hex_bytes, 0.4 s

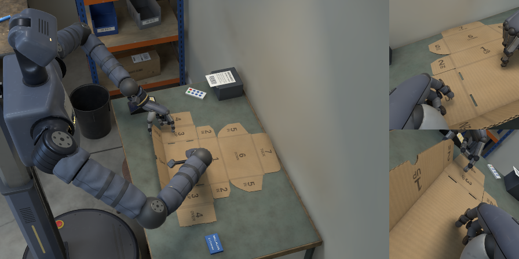R -12 1527 1192, 1 100 0, -19 0 98, 53, tips 13 0 124, 13 93 125, 6 44 73, -9 41 65, -21 40 59. L -135 1508 1377, 9 90 -43, -98 2 -17, 47, tips 16 -5 124, 15 -91 126, 6 -44 75, -10 -40 66, -21 -40 59. Base. Camera 1543, 0 74 68, 100 0 0

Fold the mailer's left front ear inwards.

80080080080080080075B80080080080080080080080080080080080080080080087654979F7E48887EB7FB80380D7FB800800800800800800800800800800800800800800800
